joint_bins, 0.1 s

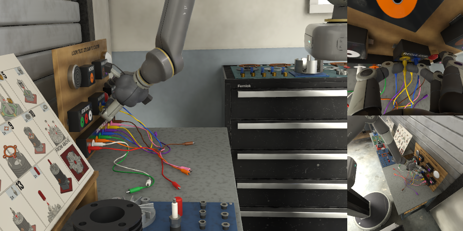R joints -24 58 -12 108 55 -45 65, 748 32 145, 77 -31 -55, -4 -89 45, 4, tips 0 -15 158, 30 96 176, 0 12 160, -30 97 176. Torso joints 901. Base. Camera 275 1131 411, 22 -94 -24, -97 -22 -3

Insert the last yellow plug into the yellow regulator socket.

128 128 128 128 128 128 128 0 128 122 131 128 129 128 128 136 132 128 128 128 128 128 128 128
